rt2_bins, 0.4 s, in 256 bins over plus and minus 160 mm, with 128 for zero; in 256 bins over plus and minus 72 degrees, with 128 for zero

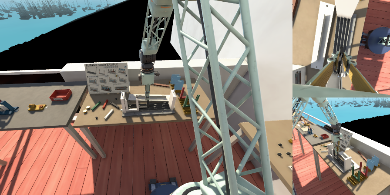R 718 154 163, 0 0 -100, -100 -1 0, 15. Base. Camera 62 205 783, 72 -5 -69, -7 -100 0

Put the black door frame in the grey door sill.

0 128 128 128 128 128 128 215 128 128 128
